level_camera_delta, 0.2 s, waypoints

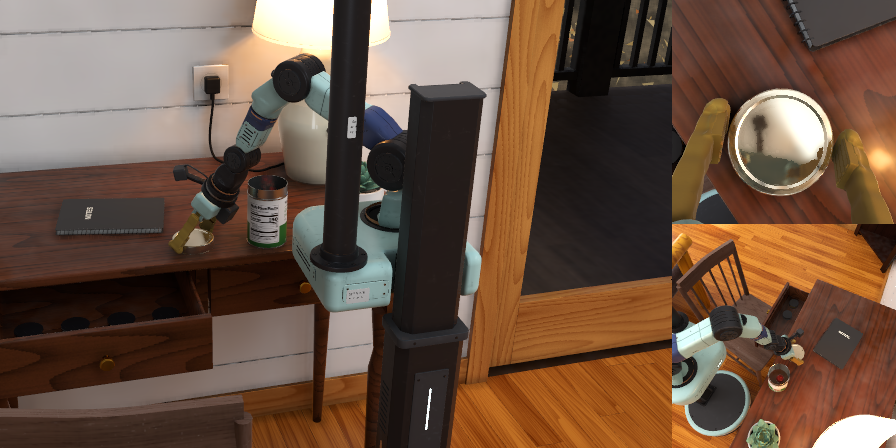R -241 837 1666, -45 86 25, 48 0 88, 84. Camera 991, 2 43 90, 100 -5 0

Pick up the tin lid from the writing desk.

R500493500499500499491
